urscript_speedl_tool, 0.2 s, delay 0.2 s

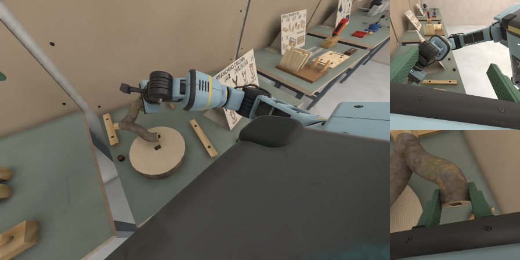R -223 362 435, -59 67 45, -17 -65 74, 40. L -281 111 132, 90 7 43, 41 21 -89, 110. Base. Head -41 51. Camera 565, 0 78 63, 100 0 0

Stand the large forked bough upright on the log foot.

speedl(in_tool([0.080, -0.016, -0.084, 0.00, 0.00, -1.10]), a=5) # right
rq_move(184) # right
speedl(in_tool([0.000, 0.000, 0.000, 0.00, 0.00, 0.00]), a=5) # left
rq_move(0) # left
set_base([0.000, 0.000, 0.00])
set_head([0.00, 0.00])
